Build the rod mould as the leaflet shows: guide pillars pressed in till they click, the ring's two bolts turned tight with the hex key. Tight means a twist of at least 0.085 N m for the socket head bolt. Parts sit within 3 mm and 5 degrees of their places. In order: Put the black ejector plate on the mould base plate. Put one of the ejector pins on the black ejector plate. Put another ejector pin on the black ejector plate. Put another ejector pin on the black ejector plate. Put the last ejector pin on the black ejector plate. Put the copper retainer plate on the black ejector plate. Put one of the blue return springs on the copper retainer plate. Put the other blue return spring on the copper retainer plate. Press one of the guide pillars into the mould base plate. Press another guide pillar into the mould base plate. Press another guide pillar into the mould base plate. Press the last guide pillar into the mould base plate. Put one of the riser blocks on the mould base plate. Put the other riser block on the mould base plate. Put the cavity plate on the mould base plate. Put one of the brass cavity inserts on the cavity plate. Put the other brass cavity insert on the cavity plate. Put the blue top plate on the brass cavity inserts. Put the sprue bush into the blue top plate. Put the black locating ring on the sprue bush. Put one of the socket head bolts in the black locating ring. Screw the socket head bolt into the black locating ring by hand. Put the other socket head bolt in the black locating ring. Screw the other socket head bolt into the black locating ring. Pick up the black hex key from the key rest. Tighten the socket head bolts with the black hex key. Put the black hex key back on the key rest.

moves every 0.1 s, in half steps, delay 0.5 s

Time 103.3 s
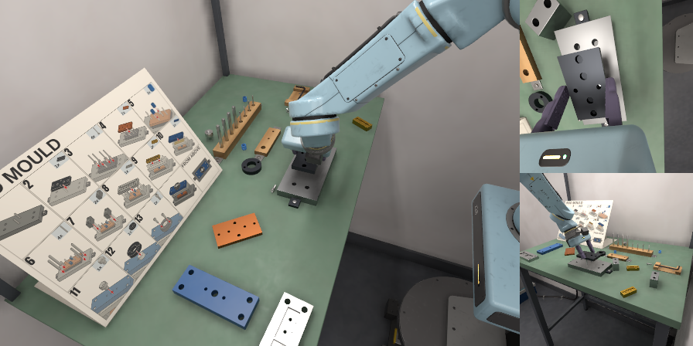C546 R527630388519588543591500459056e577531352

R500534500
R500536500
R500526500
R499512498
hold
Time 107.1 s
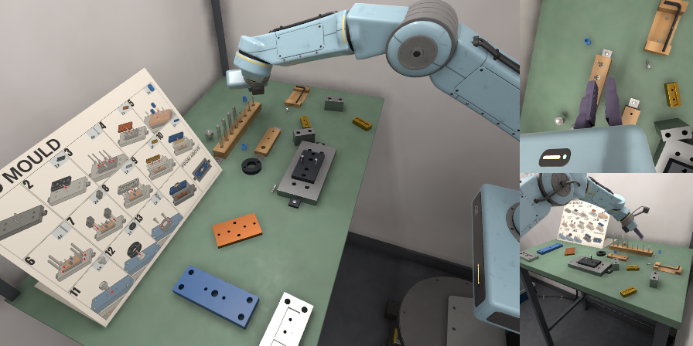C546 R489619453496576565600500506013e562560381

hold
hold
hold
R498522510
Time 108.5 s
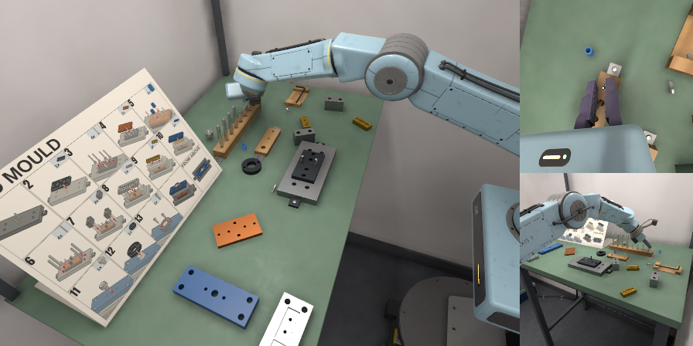C546 R486633463494575566600500509013e558577389

hold
hold
R500484500
R501464497
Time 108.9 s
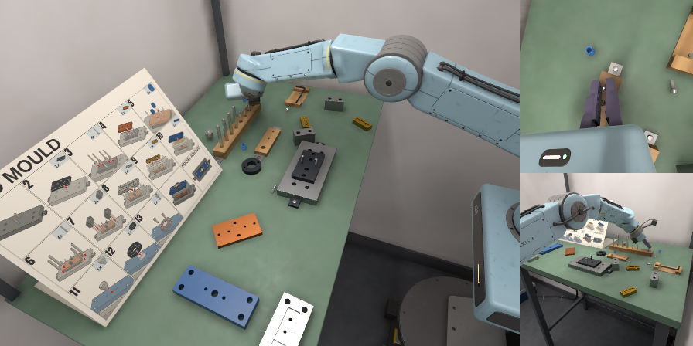C546 R486633462494575566600500509004e557577389

R511446484
R520442467
R532454449
R542476436
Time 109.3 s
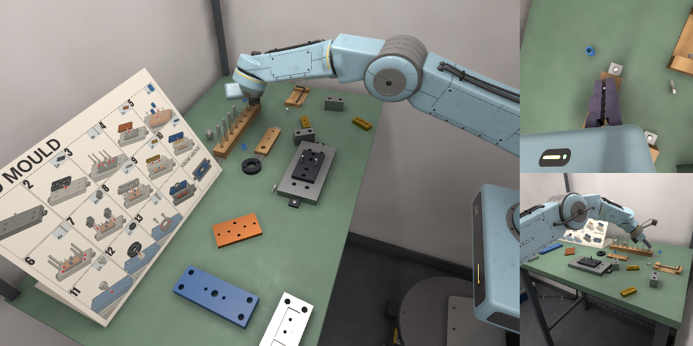C546 R486632462494575566600499509003e557577389

R546490425500500500500
R553494416
R558498404
R561500401
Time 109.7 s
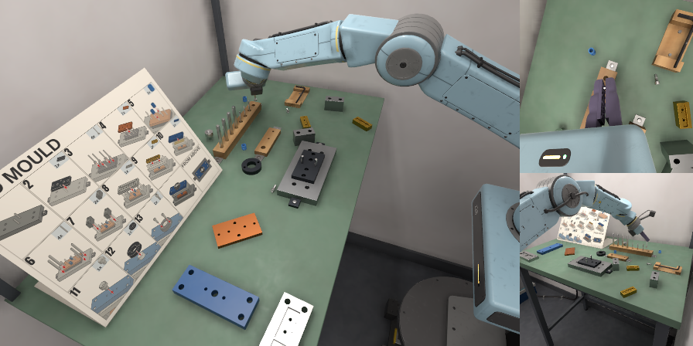C546 R489621457494575566600500509003e560567386

R561502401
R562502403
R560504404
R558508404
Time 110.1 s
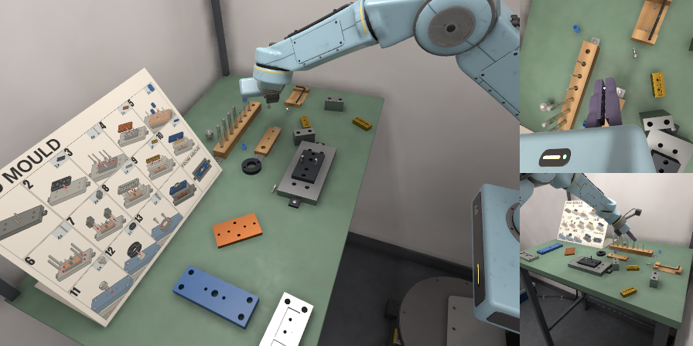C546 R500619440493575566600500510003e567548374

R552516414
R539526435
R524530461
R510520483
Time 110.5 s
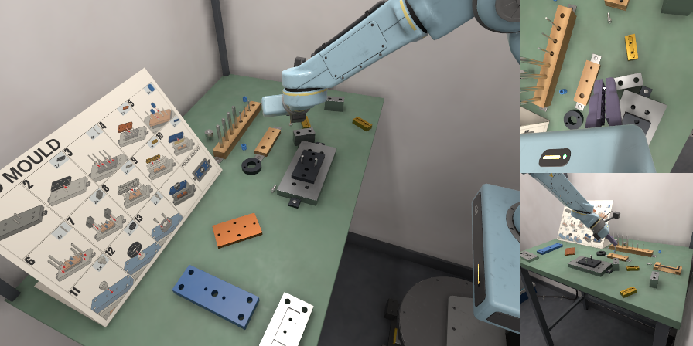C546 R513619418493575566600501510003e575534359

R502510495
hold
hold
R500500500
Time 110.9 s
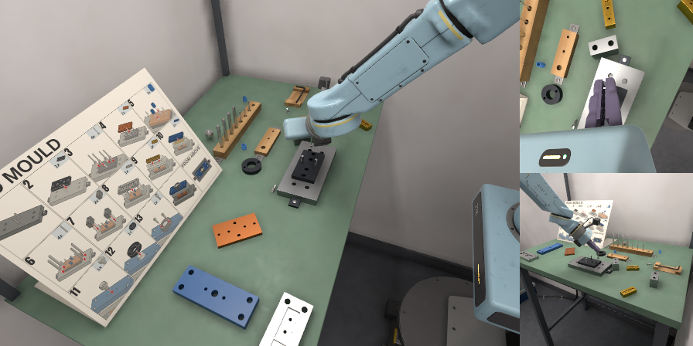C546 R523624402493575566600500509003e581528348

hold
hold
hold
hold
R500502500
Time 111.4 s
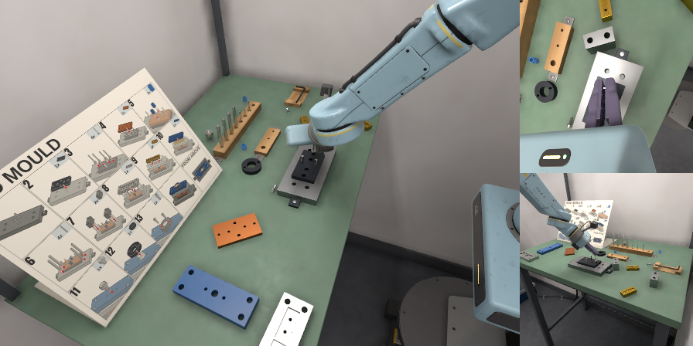C546 R524626400494575566600500509003e580528347

R500506500
R500508500
R500508500
R500506500
R500506500
R500508500
R501510502
R500506500
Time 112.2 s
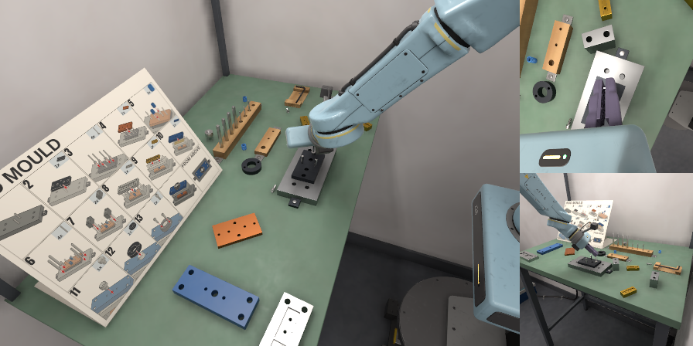C546 R524627400494575566600500509003e579529347

R500504500
hold
hold
R500500500
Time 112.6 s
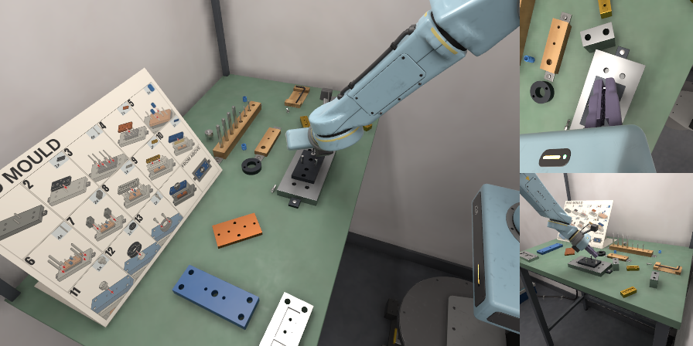C546 R524629400494575566600500509003e578530347

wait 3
R500500500500500500510
R500500500500500500507
hold
hold
R500494500
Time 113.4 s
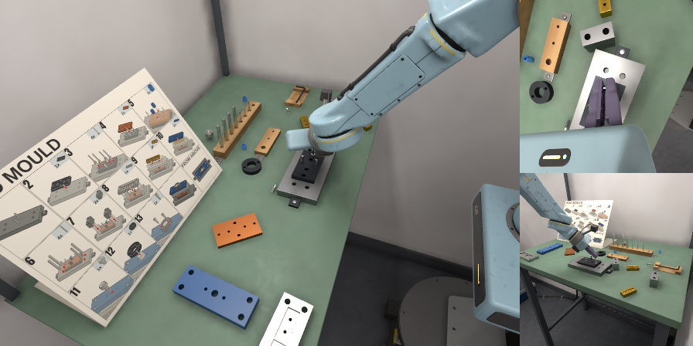C546 R524629400494575566600500509003e578530347

R501474502
R497452508498500501500
R474450535
R446460565498500501500
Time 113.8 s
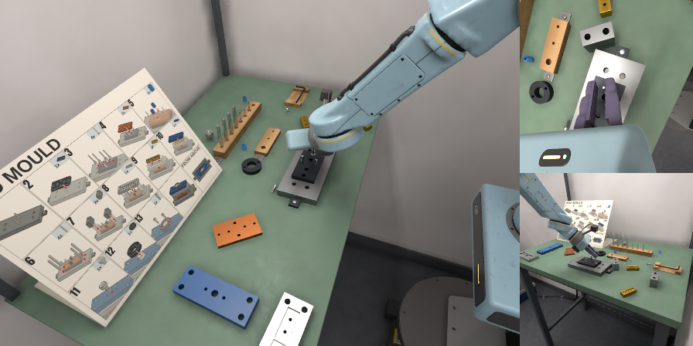C546 R524629400494575566600500509013e578530347

R431480583496500500500
R428492589496500500500
R425498592496500500500
R424502590496500500500
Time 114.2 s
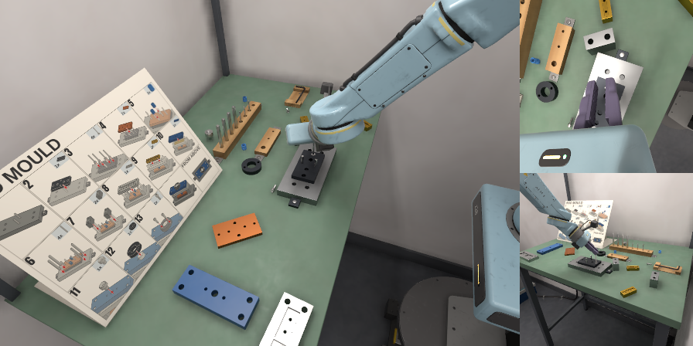C546 R524623401493575566600500509013e581527348

R428502589496500500500
R431506583
R441512574498498501500
R449520564498498501500
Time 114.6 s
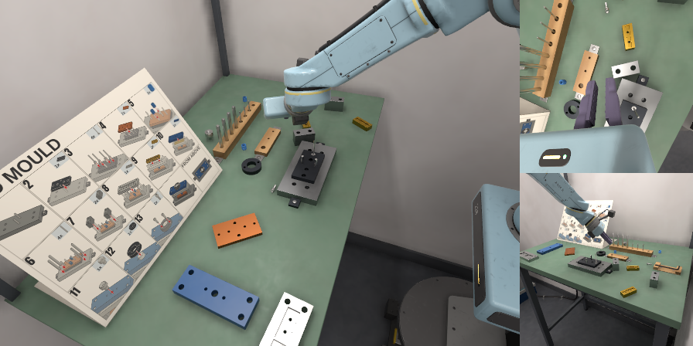C546 R511617418494577564600501509013e576533359

R455524561498500501500
R464540553498500501500
R477558547
R489556533
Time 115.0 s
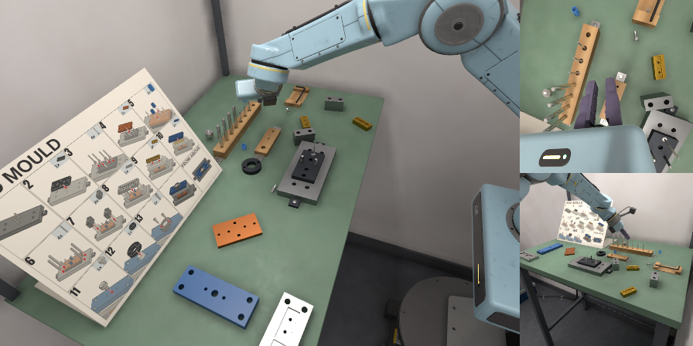C546 R495618437495579561600500509013e566549373

R494540520500500500500
R495520509
R496508502500498500487
R497500499
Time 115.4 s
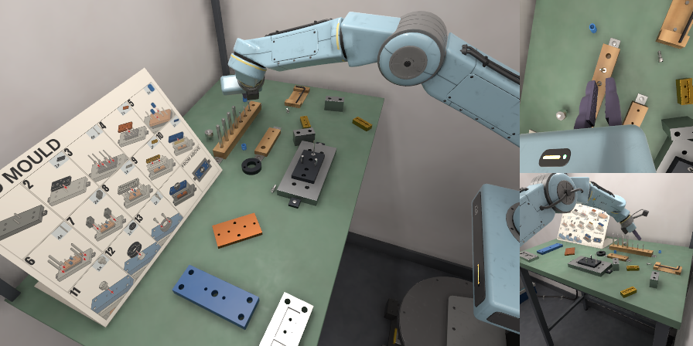C546 R485623450494580559600500509013e559567383

hold
hold
hold
hold
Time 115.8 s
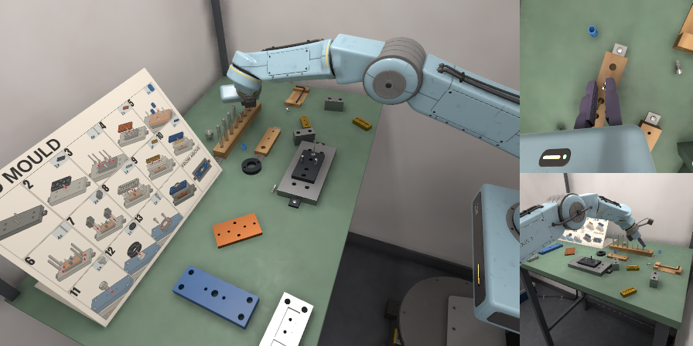C546 R483633456495580559600500509013e556578387

hold
hold
R500484500
R501466497
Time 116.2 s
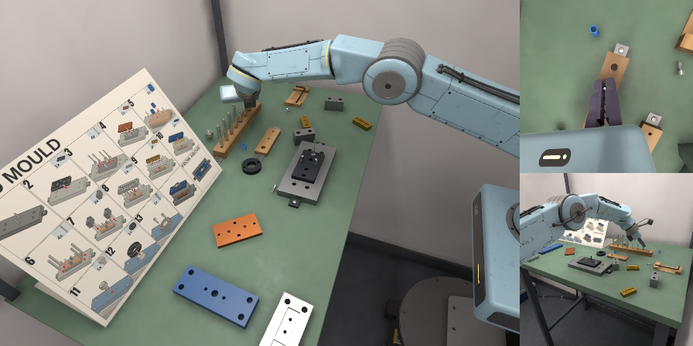C546 R483632456494580559600500510003e556578387

R509448485
R519442470
R530454454
R539476444
R544488435
R553492422
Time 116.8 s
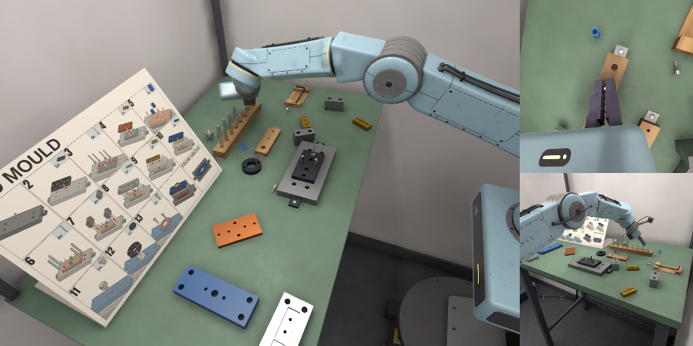C546 R483629455494580559600500510003e557576387

R558498413
R560500408
R561502405
R563502405
